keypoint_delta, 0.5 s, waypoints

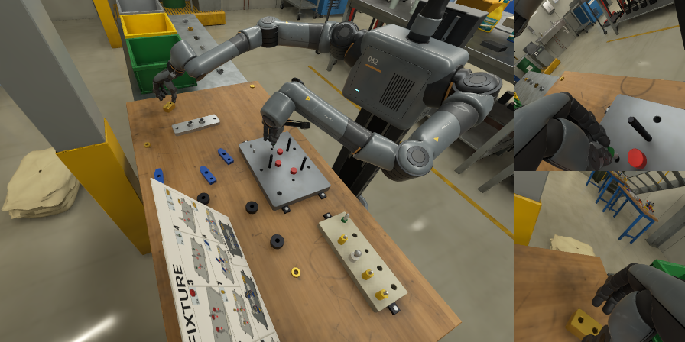R -338 565 859, 0 100 0, -95 0 32, 39, tips 17 19 124, 26 74 125, 6 75 124, -15 75 121. L 100 554 620, -1 100 0, -6 0 -100, 0, tips 17 -38 124, 24 -56 125, 6 -53 125, -13 -48 121. Base. Camera 626, 5 76 64, 100 -7 0

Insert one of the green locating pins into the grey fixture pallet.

R500500500505500498496500501t500500500i500501500m500500501r500500500 L521510482461496533461493524t501493498i500505498m500504498r500500500 B500500500
